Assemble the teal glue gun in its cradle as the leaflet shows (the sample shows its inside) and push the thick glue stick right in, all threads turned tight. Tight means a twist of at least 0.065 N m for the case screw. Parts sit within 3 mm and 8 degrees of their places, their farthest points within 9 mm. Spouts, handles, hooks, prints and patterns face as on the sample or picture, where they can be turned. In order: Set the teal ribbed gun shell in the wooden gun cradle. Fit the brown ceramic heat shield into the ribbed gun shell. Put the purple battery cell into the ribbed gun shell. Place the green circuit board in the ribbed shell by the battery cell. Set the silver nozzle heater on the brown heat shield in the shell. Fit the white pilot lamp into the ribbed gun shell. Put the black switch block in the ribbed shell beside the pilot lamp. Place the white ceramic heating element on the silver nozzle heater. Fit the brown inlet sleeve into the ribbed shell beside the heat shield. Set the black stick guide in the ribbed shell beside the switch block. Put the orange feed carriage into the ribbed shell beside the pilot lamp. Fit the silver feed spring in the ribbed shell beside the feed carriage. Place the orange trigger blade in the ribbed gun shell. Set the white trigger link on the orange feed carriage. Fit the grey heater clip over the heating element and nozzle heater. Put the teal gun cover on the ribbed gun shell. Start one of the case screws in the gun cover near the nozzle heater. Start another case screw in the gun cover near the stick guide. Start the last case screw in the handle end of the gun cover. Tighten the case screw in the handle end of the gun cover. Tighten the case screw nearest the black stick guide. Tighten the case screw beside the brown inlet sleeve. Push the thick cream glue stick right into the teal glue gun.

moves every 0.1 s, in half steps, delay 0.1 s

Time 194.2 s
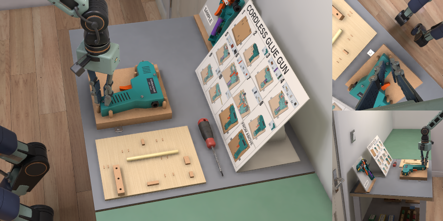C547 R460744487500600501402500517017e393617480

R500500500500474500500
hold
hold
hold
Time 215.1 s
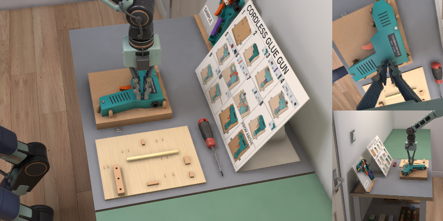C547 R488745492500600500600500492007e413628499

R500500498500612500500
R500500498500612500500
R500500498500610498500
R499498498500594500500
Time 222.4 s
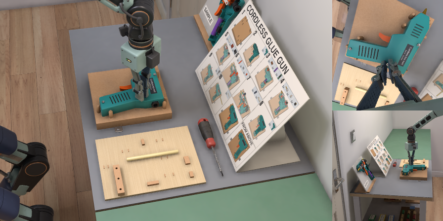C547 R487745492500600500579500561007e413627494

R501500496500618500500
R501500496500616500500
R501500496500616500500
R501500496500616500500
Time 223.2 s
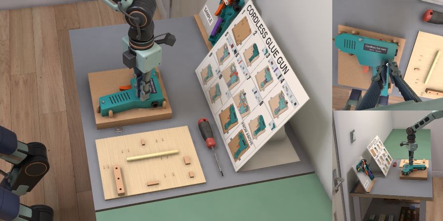C547 R488745492500600500550500413007e413630506

R500500498500542500500
R500500498500514500500
hold
hold
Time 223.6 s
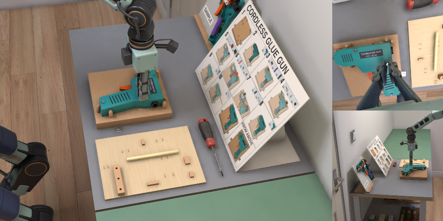C547 R488745492500600500533500406007e413630507

R500500498500500500510
R500500498500500500509
R498500500
hold
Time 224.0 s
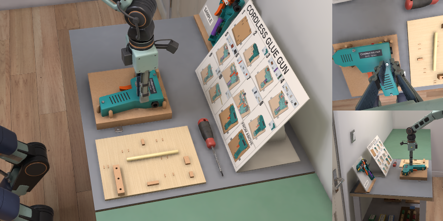C547 R488745492500600500533500405016e413630507

R500500502500484500500
R500498502500456500500
R500496500500426500500
R500498500500402500500
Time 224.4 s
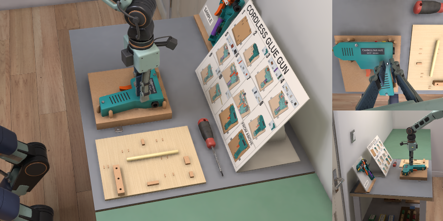C547 R488744492500600500560500420016e413629505

R500500500498388500500
R500498500498384500500
R498498500500384502500
R500500500500382502500
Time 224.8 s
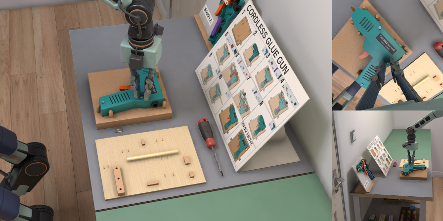C547 R487744492500600499600500494016e413628499

R500500500500384500500
R500500500500382500500
R500500500500382500500
R500500500500384502500
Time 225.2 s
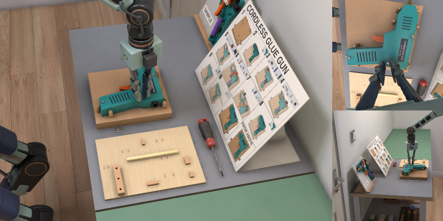C547 R488744492500600499567501574016e413627493

R500500500500384502500
R500500500500384500500
R500500500500384500500
R500500500500384502500
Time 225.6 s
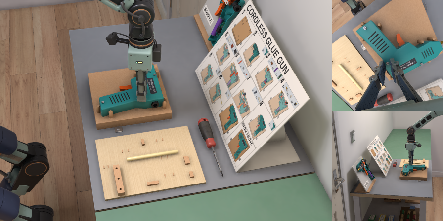C547 R487744492500600499485501599016e413627487

R500500500500384502500
R500500500500382500500
R500500500500384500500
R500500500500384500500
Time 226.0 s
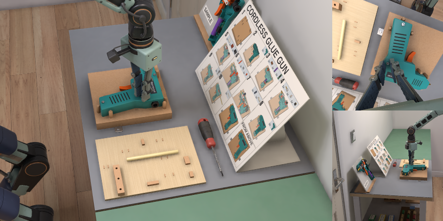C547 R488744492500600499414501552016e414627482

R500502500500382500500
R500502500500384500500
R500502500500384502500
R500500500500384502500
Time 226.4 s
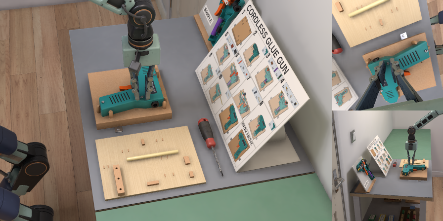C547 R488744492500600499406500466016e414628476

R500500500500382500500
R500502500500382500500e503510462
R500502500500396500500
R500500498500414500500
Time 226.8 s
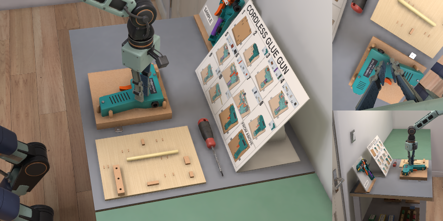C547 R488744492500600500463500407016e415630468

R500500500500440500500
R500500500500474500500
hold
hold
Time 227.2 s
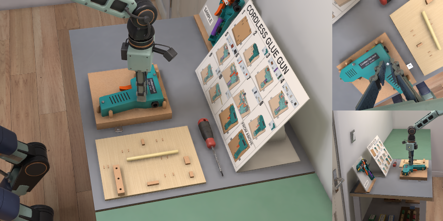C547 R488744492500600500490500401016e416631466

hold
R500502500500500500500
R500502500500500500484
R500502500
hold
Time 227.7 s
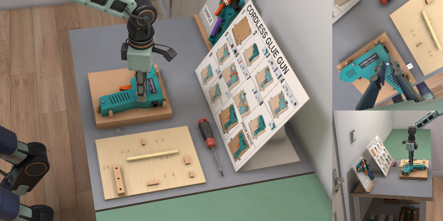C547 R488745492500600500490500401008e416631466

hold
hold
hold
R500500500500504500500
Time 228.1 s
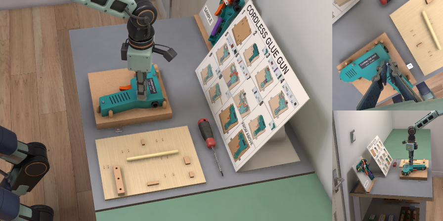C547 R488745492500600500490500401007e416631466

R500500500500530500500
R500500500500560500500
R500500500500588500500
R500500500500606500500
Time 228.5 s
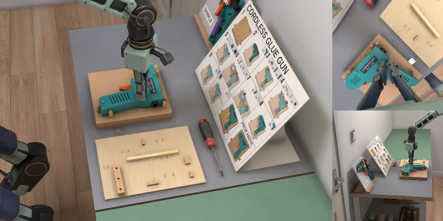C547 R488745492500600500451500413007e415630469

R500500500500614500500
R500500500502616500500
R500500500502618500500
R500500500500616500500
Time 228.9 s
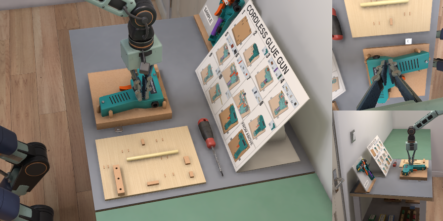C547 R488745492500600500401500483007e415628476

R500500500500616500500
R500500500500616500500
R500500500500618500500
R500500500500618500500
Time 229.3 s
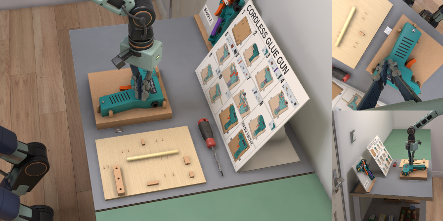C547 R487745492500600500424500565007e414627482

R500500500500616500500
R500500500500616500500
R500500500500618500500
R500500500500618500500
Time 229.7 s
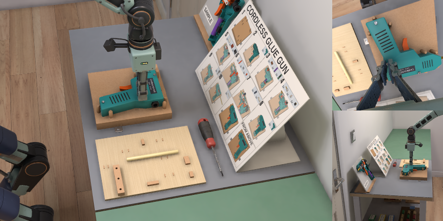C547 R487745492500600500502500600007e413627488

R500500500500618500500
R500500498500616500500
R500500498500616500500
R500500498500618500500
